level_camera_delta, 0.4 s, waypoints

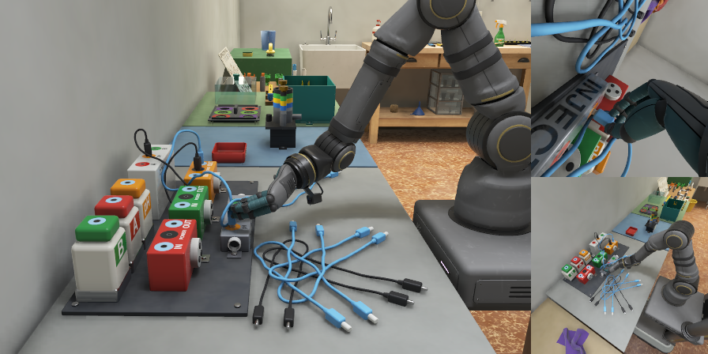R -49 341 803, -94 35 5, -5 0 -100, 7, tips 13 27 105, 18 49 106, 4 46 105. Base. Camera 415, 0 33 94, 100 0 0

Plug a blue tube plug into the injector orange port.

R499509501500500500493t502516494i499489496m500495498 B500500500
